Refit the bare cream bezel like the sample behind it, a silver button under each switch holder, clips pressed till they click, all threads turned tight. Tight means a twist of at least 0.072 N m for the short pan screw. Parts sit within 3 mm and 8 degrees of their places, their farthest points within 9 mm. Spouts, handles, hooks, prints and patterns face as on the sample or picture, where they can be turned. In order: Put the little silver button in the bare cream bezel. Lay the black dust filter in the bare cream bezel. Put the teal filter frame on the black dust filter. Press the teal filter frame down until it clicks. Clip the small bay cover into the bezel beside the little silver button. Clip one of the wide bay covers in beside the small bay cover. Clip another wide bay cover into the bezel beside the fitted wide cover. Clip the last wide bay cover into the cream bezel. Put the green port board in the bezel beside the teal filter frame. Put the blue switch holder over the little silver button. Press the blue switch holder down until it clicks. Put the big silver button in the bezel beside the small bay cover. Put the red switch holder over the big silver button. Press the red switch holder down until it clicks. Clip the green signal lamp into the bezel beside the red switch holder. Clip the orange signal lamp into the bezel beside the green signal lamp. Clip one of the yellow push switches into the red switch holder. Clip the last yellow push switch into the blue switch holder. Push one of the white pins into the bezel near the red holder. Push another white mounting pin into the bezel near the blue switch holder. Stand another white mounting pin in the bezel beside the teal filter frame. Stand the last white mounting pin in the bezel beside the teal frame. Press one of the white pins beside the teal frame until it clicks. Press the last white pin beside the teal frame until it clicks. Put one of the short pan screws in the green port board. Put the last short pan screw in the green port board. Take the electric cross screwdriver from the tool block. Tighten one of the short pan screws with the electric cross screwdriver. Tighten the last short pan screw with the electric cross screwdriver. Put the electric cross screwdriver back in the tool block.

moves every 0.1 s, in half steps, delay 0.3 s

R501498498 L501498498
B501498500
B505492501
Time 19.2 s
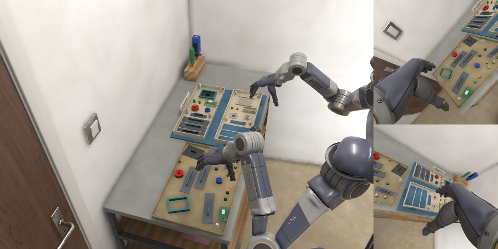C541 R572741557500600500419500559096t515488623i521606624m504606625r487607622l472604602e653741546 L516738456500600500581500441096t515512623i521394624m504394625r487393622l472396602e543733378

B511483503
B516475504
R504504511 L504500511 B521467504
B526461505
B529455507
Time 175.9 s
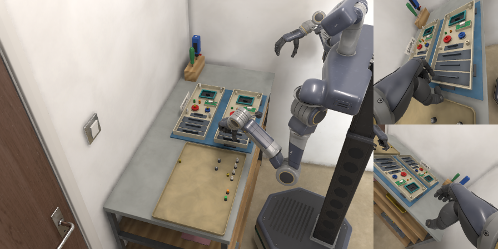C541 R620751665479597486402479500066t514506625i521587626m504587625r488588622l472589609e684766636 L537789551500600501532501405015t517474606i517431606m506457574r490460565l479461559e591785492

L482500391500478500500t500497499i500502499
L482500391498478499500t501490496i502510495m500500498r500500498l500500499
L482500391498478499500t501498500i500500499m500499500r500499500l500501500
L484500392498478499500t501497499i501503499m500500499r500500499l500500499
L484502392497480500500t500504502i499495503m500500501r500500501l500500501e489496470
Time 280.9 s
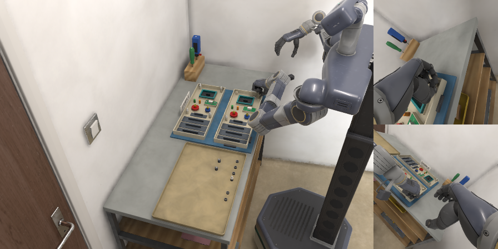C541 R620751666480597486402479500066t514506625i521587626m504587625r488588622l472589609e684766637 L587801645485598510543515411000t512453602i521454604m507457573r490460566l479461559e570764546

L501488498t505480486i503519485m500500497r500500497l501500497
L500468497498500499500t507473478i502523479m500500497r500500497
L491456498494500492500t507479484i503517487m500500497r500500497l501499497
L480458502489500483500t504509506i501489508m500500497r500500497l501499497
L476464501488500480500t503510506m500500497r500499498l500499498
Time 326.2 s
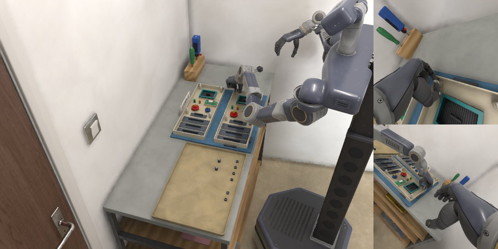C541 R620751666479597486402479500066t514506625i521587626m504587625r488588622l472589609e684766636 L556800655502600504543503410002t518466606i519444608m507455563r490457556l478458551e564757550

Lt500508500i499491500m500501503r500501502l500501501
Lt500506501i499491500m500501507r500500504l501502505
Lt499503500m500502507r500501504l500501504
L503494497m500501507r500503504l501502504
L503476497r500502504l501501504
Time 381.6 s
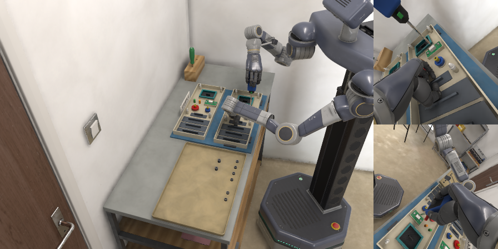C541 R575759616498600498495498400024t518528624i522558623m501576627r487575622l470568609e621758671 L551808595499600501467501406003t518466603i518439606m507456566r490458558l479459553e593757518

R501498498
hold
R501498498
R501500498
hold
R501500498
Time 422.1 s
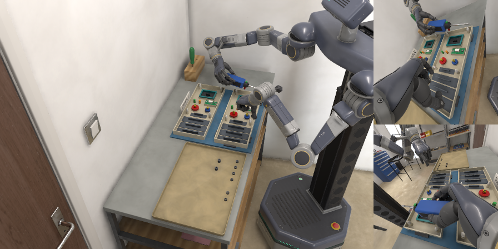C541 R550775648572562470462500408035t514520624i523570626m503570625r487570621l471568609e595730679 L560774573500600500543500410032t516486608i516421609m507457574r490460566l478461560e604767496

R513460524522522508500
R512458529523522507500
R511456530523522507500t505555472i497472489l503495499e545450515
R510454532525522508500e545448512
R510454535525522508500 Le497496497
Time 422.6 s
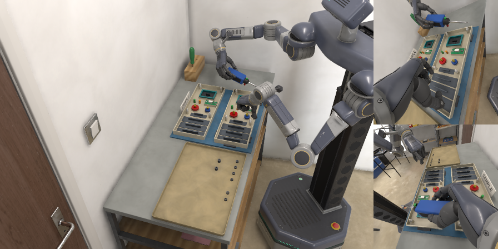C541 R552768652565570470449511415035t514520624i523570626m503570625r487570621l471568609e606724684 L560773573499600500543500410032t516486608i516421609m507457574r490460566l478461560e604767496

R507454538525524508500m502485494l502496499
R506456542525524508500
R502460544525522508500
R499460544526522506500e525474498
R495462546526524506500e518522500
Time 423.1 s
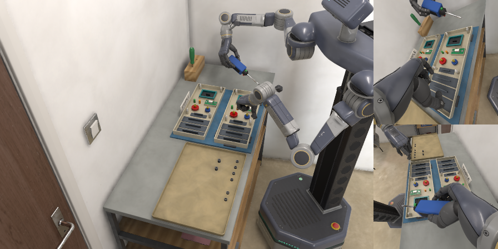C541 R554757662554581475431525432035t514520624i522571626m503570625r487570621l472568609e619711686 L560773573499600500543500410032t516486608i516421609m507457574r490460566l478461560e604767496

R491464548525524508500e505548504
R488468548525524508500e497532503
R484472550528524508500e496506502
R480474549528524508500
R476476547528524508500
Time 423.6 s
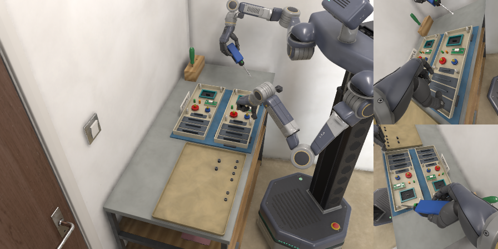C541 R552748676543589485416533456035t514520624i522570626m504570625r487570621l472568609e625711686 L560774573500600500543500410032t516486608i516421609m507457574r490460566l478461560e604767496

R472480549528524508500
R469484549526524509500
R464486548526524509500
R461488546528522508500e481474497
R457492545528522508500
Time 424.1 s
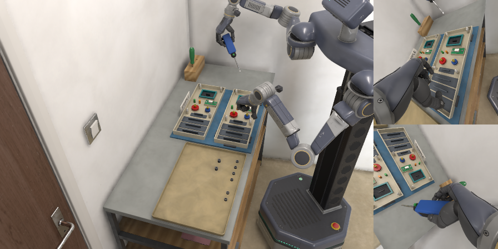C541 R545742690535594499407534486035t515520624i522570626m504570625r487570621l472568609e624708686 L560774573499600500543500410032t516486608i516421609m507457574r490460566l478461560e604767496

R453494544526524509500
R451494540526524509500
R451496540526522509500
R448498537525522508500
R448500534525522508500e450488491
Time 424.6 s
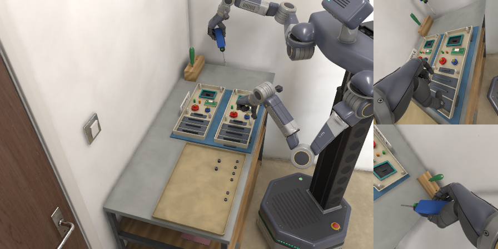C541 R533741704529594515405527515035t515520624i522570626m504570625r487570621l472568609e618703686 L560774573500600500543500410032t516486608i516421609m507457574r490460566l478461560e604767496

R447500531525522508500e449488489
R449500530525522508500e443494486
R448502527525520508500e440500484
R451502524523520507500e439500480
R456502521519516506500
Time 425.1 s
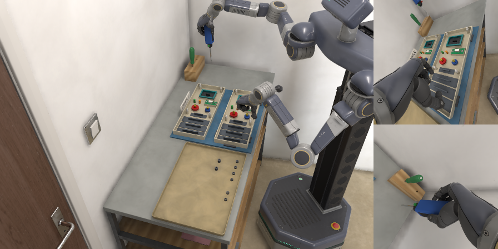C541 R518741715528591531409514540035t515520624i522570626m504570625r487570621l472568609e606700684 L560773573499600500543500410032t516486608i516421609m507457574r490460566l478461560e604767496

R459500518513510503500t505555472i498471489r501493498
R465500517507506501500
R470500514
R484498507
hold
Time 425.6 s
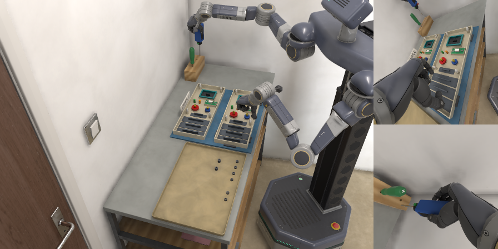C541 R505742723529586542416501555035t515520624i523570626m504570625r487570621l472568608e590701679 L560774573500600500543500410032t516486608i516421609m507457574r490460566l478461560e604767496

hold
hold
R504496498502500501500
hold
R506504500497500500500
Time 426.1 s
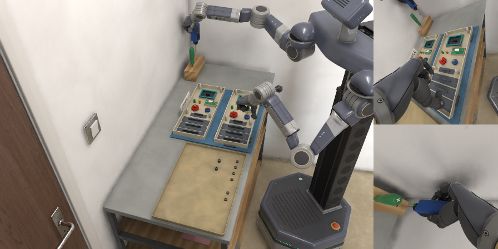C541 R500743725530585543417501556035t515520624i524570626m504570625r488570621l473568608e585702676 L560774573500600500543500410032t516486608i516421609m507457574r490460566l478461560e604767496

R506512502494500500500
R506516502496500499500
R506516500497500500500t505555472i496470488m501485495r500494499l503496500
R503516497
R503516497500500500500
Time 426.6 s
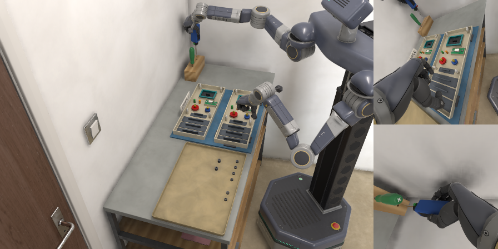C541 R500745726529586541417501556035t515520624i524570626m504570625r488570621l473568608e585703677 L560774573500600500543500410032t516486608i516421609m507457574r490460566l478461560e604767496

R503508497l502497499
hold
hold
hold
hold
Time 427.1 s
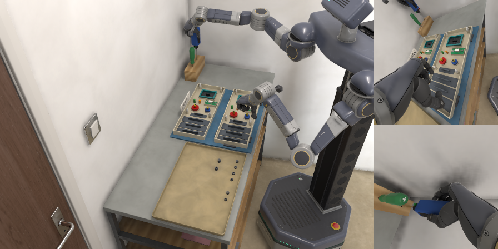C541 R500750726530587540417503556035t516520624i523570626m505570625r488570621l474568609e585706677 L560774573500600500543500410032t516486608i516421609m507457574r490460566l478461560e604767496

R504494498t505555472r501493498l501498500
R505494497
hold
R504494498
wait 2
R503512497
R503532497e496514499
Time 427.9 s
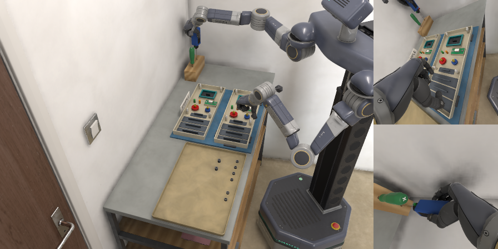C541 R501749726530587540417502556035t516520624i523570626m505570625r489570621l473569609e585706677 L560774573500600500543500410032t516486608i516421609m507457574r490460566l478461560e604767496

R503544497e496516499
R504546498
R503540497
R503530497
R503514497
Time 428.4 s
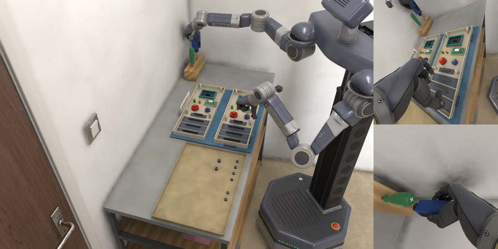C541 R501757726530587540417503556035t516520624i523570626m505570625r489570621l473569609e585708677 L560774573500600500543500410032t516486608i516421609m507457574r490460566l478461560e604767496

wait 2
R503496497
R504500498t503545482i497476492m500488496r500495499
Rt500516497i498492498m500496499r500498500l500499500
Rt500499500i501501500m500501500r500501500l500501500
R503496497t500498500i501502500m500502500r500502500l500503500
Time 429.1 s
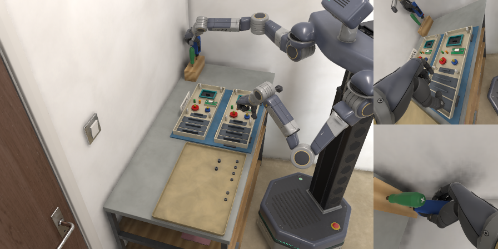C541 R501763726530587540417502556035t516520624i523570626m505570625r489570621l473569609e585712677 L560774573500600500543500410032t516486608i516421609m507457574r490460566l478461560e604767496

Rt500498499i501503500m500504500r500504500l500504500
Rt500497499i500504500m500504500r500505500l501505500
Rt499491499i500511500m500511500r500512500l500511500
Rt499494500i499508500m500508500r499509500l500510500
Rt499498501i498503500m500504500r499504500
